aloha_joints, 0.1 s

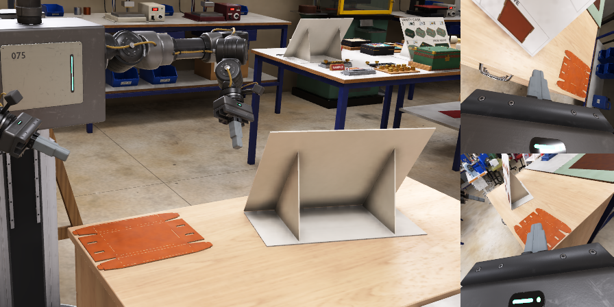R joints 57 44 -41 143 -64 -29 -63, 473 -96 1061, 55 73 -41, 77 -64 -9, 0. L joints 26 89 -20 136 -54 -11 -38, 451 399 1002, 62 -29 -73, 1 -92 38, 0. Torso joints 706. Base. Camera 1669 -598 1514, -74 59 -32, 61 79 6
[0.461, 1.561, -0.344, 2.377, -0.951, -0.189, -0.656, 0.00, 1.003, 0.767, -0.712, 2.503, -1.120, -0.513, -1.103, 0.00, 0.706, 0.000, 0.000, 0.000]

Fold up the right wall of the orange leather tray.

[0.563, 1.423, -0.368, 2.362, -1.090, -0.201, -0.653, 0.00, 1.275, 0.818, -1.114, 2.512, -0.983, -0.645, -0.941, 0.00, 0.706, 0.000, 0.000, 0.001]
